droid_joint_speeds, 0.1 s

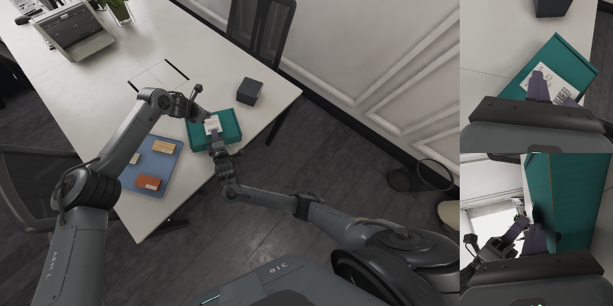R joints 13 12 -58 100 63 -32 -88, 560 -74 98, 97 -9 -24, -24 2 -97, 0. L joints 73 8 -75 57 -57 -8 -115, 649 -76 116, 26 -51 -82, -89 -45 0, 0. Torso joints 356. Base. Camera 213 -20 713, 35 -13 -93, -35 -94 0

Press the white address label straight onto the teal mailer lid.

[-0.02, 0.02, -0.01, 0.02, 0.01, 0.01, 0.01, 1.00, -0.05, -0.09, -0.05, -0.13, 0.10, 0.01, -0.06, 1.00, 0.000, 0.000, 0.000, 0.00]
